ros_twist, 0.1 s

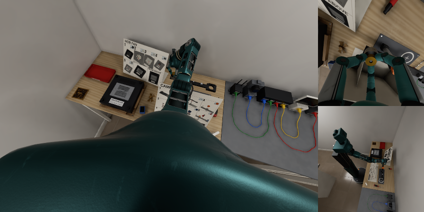R 641 -11 1073, -1 0 -100, -21 -98 0, 23, tips 0 -20 152, 18 10 152, -16 9 153. Base. Camera 89 10 1691, 40 7 -91, 17 -99 0

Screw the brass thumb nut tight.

twist: {linear: {x: 0.000, y: 0.002, z: -0.003}, angular: {x: 0.01, y: -0.03, z: -1.95}}
gripper: {position: 0.007}
thumb: {thumb_x: 0.000, thumb_y: 0.000, thumb_z: 0.000}
index: {index_x: 0.000, index_y: 0.000, index_z: 0.000}
middle: {middle_x: 0.000, middle_y: 0.000, middle_z: 0.000}
cmd_vel: {linear: {x: 0.000, y: 0.000}, angular: {z: 0.00}}
